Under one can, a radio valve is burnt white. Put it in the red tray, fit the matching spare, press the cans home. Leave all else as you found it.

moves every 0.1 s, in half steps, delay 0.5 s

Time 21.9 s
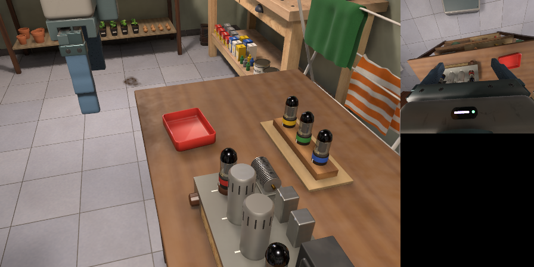C535 R464552348499600500482500598110e381484325

hold
B505500499
B516500495
B532500490
B546499484
B555499481
B559499481
B557499483
B550499484
B538499488
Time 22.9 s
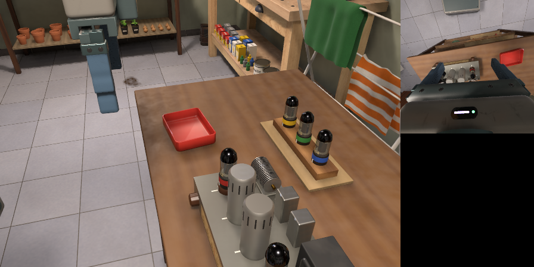C535 R473552347499600500484500599110e387484325

B523500494
hold
hold
hold
hold
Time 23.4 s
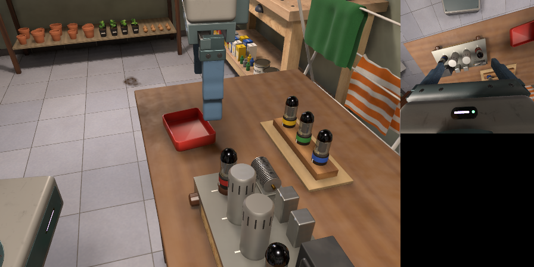C535 R503553343499600500490500600110e415484327

hold
hold
R509528499500494500460
R519558500500488500460
R528586499500482500461
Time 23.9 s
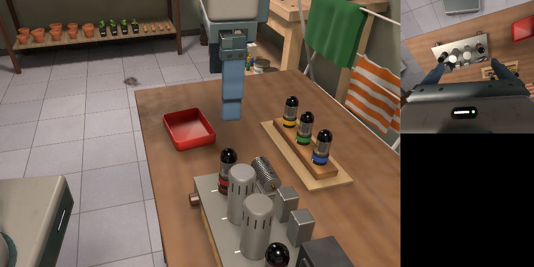C535 R506552343499600500491500600110e421484327

R528594499501480497500
R522586497501484497500
R514566500
R507536500500496500500
R502512499500498500500
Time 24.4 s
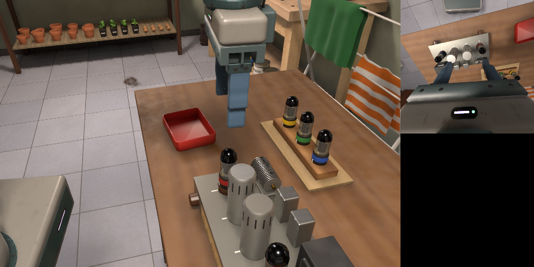C535 R509560343499600500486500599070e423484328

hold
hold
R501520502
R501544502
R501560502
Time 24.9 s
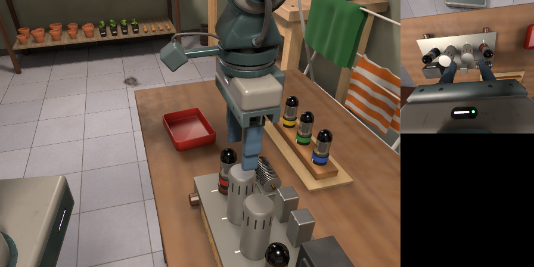C535 R513577343499600500476500597053e432486330

R501560502
R500550500
R500540500
R500520500
R500508500
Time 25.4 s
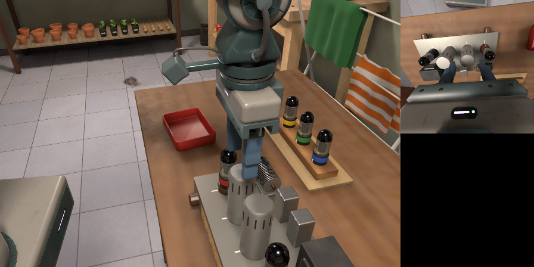C535 R513582343500600500476500597053e433487331

hold
R500500500500500500460
R500498500500500500460
R500498500500500500460
R500498500500500500490
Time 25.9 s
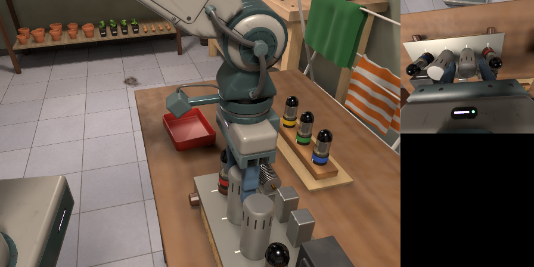C535 R513592343500600500476500597053e438489332

R500498500500500500490
R500498500500500500490
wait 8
R500482500
R500464500
R497440499
R497426499
R500412500
R500408500
